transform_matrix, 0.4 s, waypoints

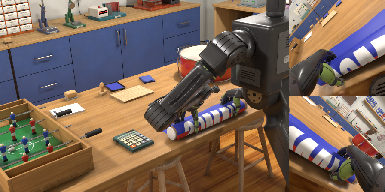R 326 -117 31, 25 1 -97, 97 0 25, 56, tips 15 11 124, 21 82 126, 4 82 126, -13 82 122, -27 80 109. L 332 135 30, -6 2 -100, -100 -2 6, 73, tips 15 -2 125, 21 -91 126, 4 -91 126, -13 -90 122, -27 -89 108. Base. Camera -843 1207 851, 75 -54 -39, -60 -79 -6
right matrix: 0.000 0.969 0.249 0.326 1.000 -0.002 0.009 -0.117 0.009 0.249 -0.968 0.031; gripper: 0.056; thumb: 0.015 0.011 0.124; index: 0.021 0.082 0.126; middle: 0.004 0.082 0.126; ring: -0.013 0.082 0.122; little: -0.027 0.080 0.109
left matrix: 0.015 -0.998 -0.056 0.332 -1.000 -0.016 0.015 0.135 -0.016 0.056 -0.998 0.030; gripper: 0.073; thumb: 0.015 -0.002 0.125; index: 0.021 -0.091 0.126; middle: 0.004 -0.091 0.126; ring: -0.013 -0.090 0.122; little: -0.027 -0.089 0.108
base: 0.000 0.000 0.000

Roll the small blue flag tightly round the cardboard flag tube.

right matrix: 0.003 0.970 0.243 0.326 1.000 -0.005 0.008 -0.117 0.009 0.243 -0.970 0.032; gripper: 0.041; thumb: 0.016 0.024 0.123; index: 0.021 0.076 0.125; middle: 0.004 0.080 0.125; ring: -0.012 0.080 0.122
left matrix: 0.015 -0.998 -0.056 0.332 -1.000 -0.016 0.016 0.136 -0.016 0.056 -0.998 0.030; gripper: 0.041; thumb: 0.015 -0.020 0.125; index: 0.021 -0.078 0.126; middle: 0.004 -0.077 0.126; ring: -0.013 -0.077 0.122; little: -0.027 -0.076 0.109
